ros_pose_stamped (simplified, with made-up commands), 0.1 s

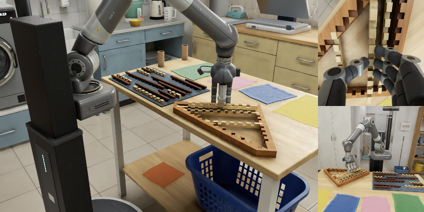R 457 -396 78, 7 5 -100, 82 57 8, 8, tips 0 -16 175, 30 15 178, 0 15 178, -30 15 178. Base. Camera -572 -1050 612, 65 64 -42, 70 -72 -2
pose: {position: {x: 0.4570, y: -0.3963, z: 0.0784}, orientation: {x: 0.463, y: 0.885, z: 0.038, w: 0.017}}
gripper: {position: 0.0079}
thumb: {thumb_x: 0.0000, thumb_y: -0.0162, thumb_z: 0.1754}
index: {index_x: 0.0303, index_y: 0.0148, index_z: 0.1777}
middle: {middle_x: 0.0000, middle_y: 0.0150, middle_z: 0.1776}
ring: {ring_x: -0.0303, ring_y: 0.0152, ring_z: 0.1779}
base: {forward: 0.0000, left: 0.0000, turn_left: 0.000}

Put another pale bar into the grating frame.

pose: {position: {x: 0.4469, y: -0.4178, z: 0.0653}, orientation: {x: 0.455, y: 0.889, z: 0.037, w: 0.021}}
gripper: {position: 0.0000}
thumb: {thumb_x: 0.0000, thumb_y: -0.0028, thumb_z: 0.1694}
index: {index_x: 0.0303, index_y: 0.0078, index_z: 0.1751}
middle: {middle_x: 0.0000, middle_y: 0.0074, middle_z: 0.1748}
ring: {ring_x: -0.0303, ring_y: 0.0072, ring_z: 0.1749}
base: {forward: 0.0001, left: 0.0000, turn_left: 0.000}
